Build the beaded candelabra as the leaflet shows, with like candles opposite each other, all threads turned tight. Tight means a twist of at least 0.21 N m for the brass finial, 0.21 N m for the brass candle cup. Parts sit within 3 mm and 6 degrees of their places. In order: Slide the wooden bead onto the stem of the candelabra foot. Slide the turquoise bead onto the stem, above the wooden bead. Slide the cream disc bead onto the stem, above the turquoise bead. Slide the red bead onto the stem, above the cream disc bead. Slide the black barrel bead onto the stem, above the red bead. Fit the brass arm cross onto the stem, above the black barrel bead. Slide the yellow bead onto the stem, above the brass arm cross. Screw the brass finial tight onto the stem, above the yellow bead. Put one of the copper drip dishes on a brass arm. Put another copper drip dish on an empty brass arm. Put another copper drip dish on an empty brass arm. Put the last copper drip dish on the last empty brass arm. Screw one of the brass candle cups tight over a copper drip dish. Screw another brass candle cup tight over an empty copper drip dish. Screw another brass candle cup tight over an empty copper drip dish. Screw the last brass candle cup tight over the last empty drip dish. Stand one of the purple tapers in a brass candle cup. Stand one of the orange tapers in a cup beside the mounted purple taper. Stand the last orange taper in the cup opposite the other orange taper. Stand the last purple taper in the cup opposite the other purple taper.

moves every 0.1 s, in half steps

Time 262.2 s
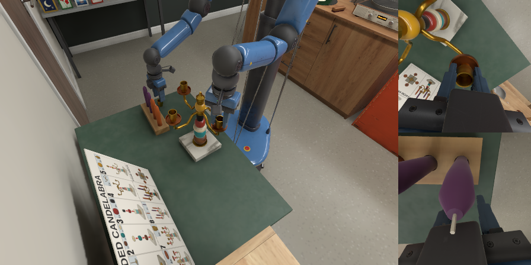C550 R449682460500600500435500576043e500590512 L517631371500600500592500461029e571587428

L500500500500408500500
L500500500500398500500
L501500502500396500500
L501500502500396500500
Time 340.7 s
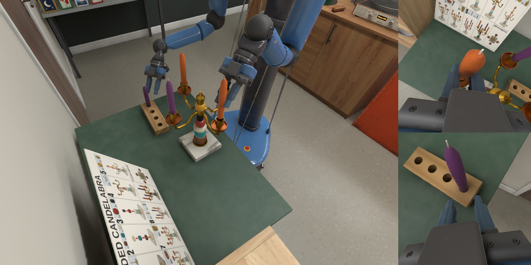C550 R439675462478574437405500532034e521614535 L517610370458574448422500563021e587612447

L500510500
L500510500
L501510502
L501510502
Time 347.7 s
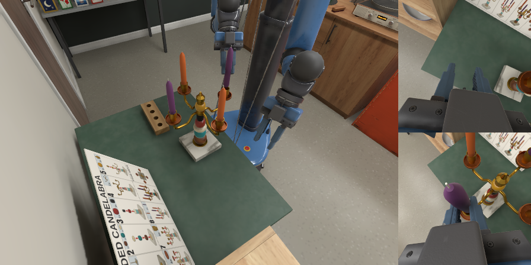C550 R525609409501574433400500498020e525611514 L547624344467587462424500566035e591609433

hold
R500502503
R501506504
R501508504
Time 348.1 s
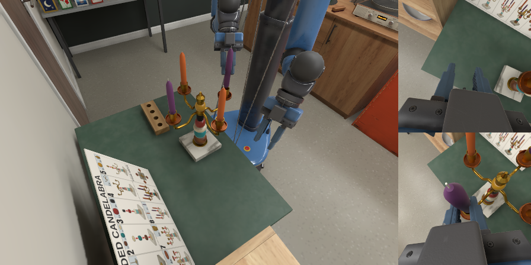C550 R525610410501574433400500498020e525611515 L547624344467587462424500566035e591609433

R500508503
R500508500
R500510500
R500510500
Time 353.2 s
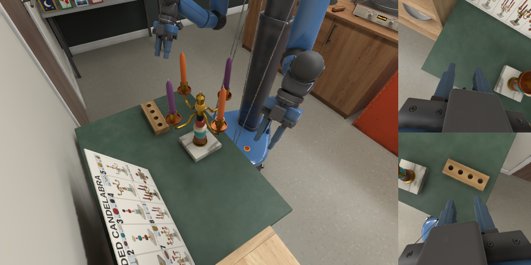C550 R458624462478587455410500544034e522614535 L547624344467587462424500566035e591609433

hold
hold
hold
hold
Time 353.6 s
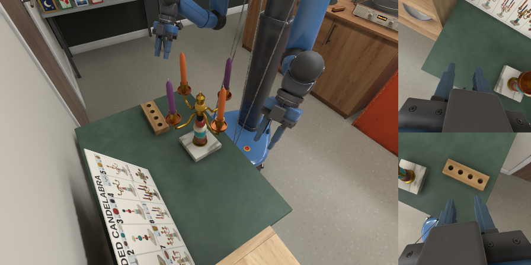C550 R458624462478587455410500544034e522614535 L547624344467587462424500566035e591609433

hold
hold
hold
hold
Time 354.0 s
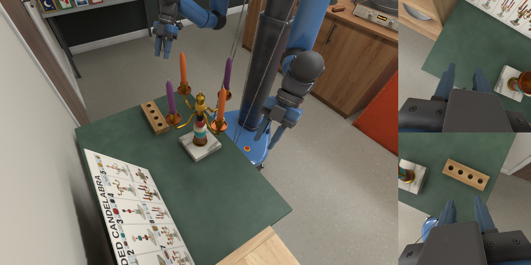C550 R458624462478587455410500544034e522614535 L547624344467587462424500566035e591609433

done
